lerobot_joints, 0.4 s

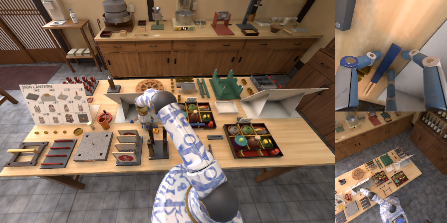R joints -28 65 4 71 -7 44 35, 553 290 15, 1 -1 -100, 100 0 1, 48, tips 0 -32 147, 28 16 146, -28 16 146. Torso joints 586. Base. Camera 17 149 825, 63 -2 -77, -3 -100 0
{"j1.pos": -28.2, "j2.pos": 65.3, "j3.pos": 4.5, "j4.pos": 70.9, "j5.pos": -6.8, "j6.pos": 43.9, "j7.pos": 34.9, "grip.pos": 34, "thumb_x.pos": 0.0, "thumb_y.pos": -31.7, "thumb_z.pos": 146.5, "index_x.pos": 27.7, "index_y.pos": 15.8, "index_z.pos": 146.3, "middle_x.pos": -27.8, "middle_y.pos": 15.9, "middle_z.pos": 146.4, "t1.pos": 585.8, "forward.pos": 0.0, "left.pos": 0.0, "turn_left.pos": 0.0}

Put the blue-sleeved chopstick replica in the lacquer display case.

{"j1.pos": -28.3, "j2.pos": 65.2, "j3.pos": 4.4, "j4.pos": 71.0, "j5.pos": -6.9, "j6.pos": 43.8, "j7.pos": 35.0, "grip.pos": 27, "thumb_x.pos": 0.0, "thumb_y.pos": -27.1, "thumb_z.pos": 146.5, "index_x.pos": 24.2, "index_y.pos": 13.8, "index_z.pos": 146.3, "middle_x.pos": -23.8, "middle_y.pos": 13.9, "middle_z.pos": 146.4, "t1.pos": 585.8, "forward.pos": 0.1, "left.pos": 0.2, "turn_left.pos": 0.0}
